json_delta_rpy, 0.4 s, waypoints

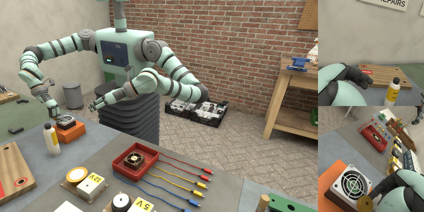R 481 -18 99, 0 -1 -100, 12 99 -1, 18, tips 12 18 104, 12 61 105, 6 36 60. L 435 228 218, 1 -82 -58, -100 -1 0, 73, tips 13 4 105, 18 -82 106, 4 -82 105. Base. Camera 889 740 544, -78 -44 -45, -50 86 3

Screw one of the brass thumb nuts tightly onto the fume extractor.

{"right": {"position": {"x": -2.4, "y": 3.2, "z": 0.9}, "rotation": {"roll": 0.5, "pitch": 0.1, "yaw": 51.9}, "thumb": {"thumb_x": 0.1, "thumb_y": 1.8, "thumb_z": 0.0}, "index": {"index_x": 0.6, "index_y": -3.2, "index_z": -0.1}, "middle": {"middle_x": 0.0, "middle_y": 0.6, "middle_z": 1.6}}, "left": {"position": {"x": 0.1, "y": 0.4, "z": -0.2}, "rotation": {"roll": 0.2, "pitch": -0.1, "yaw": 0.0}, "thumb": {"thumb_x": 0.1, "thumb_y": 0.0, "thumb_z": 0.0}, "index": {"index_x": 0.0, "index_y": -0.7, "index_z": -0.4}, "middle": {"middle_x": 0.0, "middle_y": 0.2, "middle_z": 0.0}}, "base": {"forward": 0.3, "left": 0.1, "turn_left": 0.0}}
